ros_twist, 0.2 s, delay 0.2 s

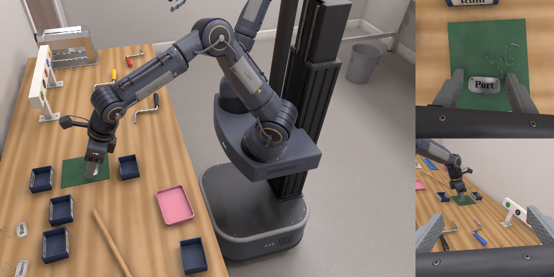R 332 -265 292, 65 75 -11, 73 -57 38, 110. L 629 211 21, 40 -6 -91, -15 -99 0, 55. Base. Camera 483 898 688, -20 -71 -67, -96 27 0

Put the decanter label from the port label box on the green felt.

right_twist: {linear: {x: 0.000, y: 0.000, z: 0.000}, angular: {x: 0.00, y: 0.00, z: 0.00}}
right_gripper: {position: 0.110}
left_twist: {linear: {x: -0.070, y: 0.010, z: 0.146}, angular: {x: -0.02, y: -0.20, z: 0.00}}
left_gripper: {position: 0.055}
cmd_vel: {linear: {x: 0.000, y: 0.000}, angular: {z: 0.00}}
